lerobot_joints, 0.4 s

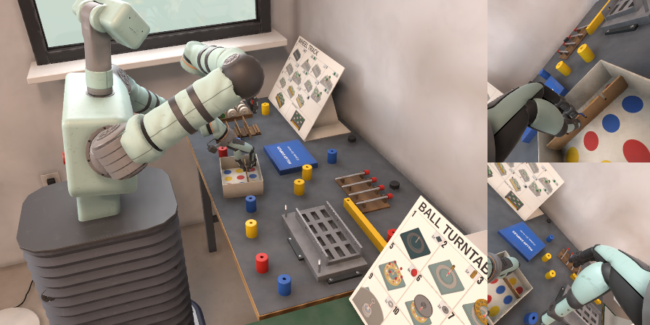R joints 123 40 -80 120 -135 108 -107, 404 24 1071, 0 0 -100, 100 0 0, 81, tips 13 -10 103, 18 89 104, 3 90 105. L joints 38 42 -47 127 48 -100 90, 445 108 822, 6 -4 -100, -98 19 -7, 0, tips 13 -32 104, 18 -43 105, 3 -44 105. Torso joints 215. Base. Camera 111 -1150 1648, 21 82 -53, 96 -29 -6
{"right_j1.pos": 122.7, "right_j2.pos": 40.1, "right_j3.pos": -79.6, "right_j4.pos": 119.9, "right_j5.pos": -135.1, "right_j6.pos": 107.8, "right_j7.pos": -107.1, "right_grip.pos": 100, "right_thumb_x.pos": 12.6, "right_thumb_y.pos": -10.3, "right_thumb_z.pos": 103.3, "right_index_x.pos": 17.8, "right_index_y.pos": 89.0, "right_index_z.pos": 104.3, "right_middle_x.pos": 3.4, "right_middle_y.pos": 89.6, "right_middle_z.pos": 105.3, "left_j1.pos": 38.3, "left_j2.pos": 42.4, "left_j3.pos": -47.2, "left_j4.pos": 126.6, "left_j5.pos": 47.7, "left_j6.pos": -99.6, "left_j7.pos": 89.8, "left_grip.pos": 0, "left_thumb_x.pos": 12.8, "left_thumb_y.pos": -32.2, "left_thumb_z.pos": 104.3, "left_index_x.pos": 17.8, "left_index_y.pos": -43.3, "left_index_z.pos": 105.2, "left_middle_x.pos": 3.3, "left_middle_y.pos": -43.9, "left_middle_z.pos": 105.0, "t1.pos": 215.1, "forward.pos": 0.0, "left.pos": 0.0, "turn_left.pos": 0.0}

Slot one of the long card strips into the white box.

{"right_j1.pos": 122.7, "right_j2.pos": 40.0, "right_j3.pos": -79.6, "right_j4.pos": 119.9, "right_j5.pos": -135.1, "right_j6.pos": 107.8, "right_j7.pos": -107.1, "right_grip.pos": 100, "right_thumb_x.pos": 12.6, "right_thumb_y.pos": -10.3, "right_thumb_z.pos": 103.3, "right_index_x.pos": 17.8, "right_index_y.pos": 89.0, "right_index_z.pos": 104.3, "right_middle_x.pos": 3.4, "right_middle_y.pos": 89.6, "right_middle_z.pos": 105.3, "left_j1.pos": 37.7, "left_j2.pos": 42.4, "left_j3.pos": -47.7, "left_j4.pos": 126.0, "left_j5.pos": 46.4, "left_j6.pos": -98.4, "left_j7.pos": 89.3, "left_grip.pos": 0, "left_thumb_x.pos": 12.8, "left_thumb_y.pos": -34.2, "left_thumb_z.pos": 104.3, "left_index_x.pos": 17.8, "left_index_y.pos": -42.3, "left_index_z.pos": 105.2, "left_middle_x.pos": 3.3, "left_middle_y.pos": -42.9, "left_middle_z.pos": 105.0, "t1.pos": 215.1, "forward.pos": -0.1, "left.pos": 0.0, "turn_left.pos": 0.0}
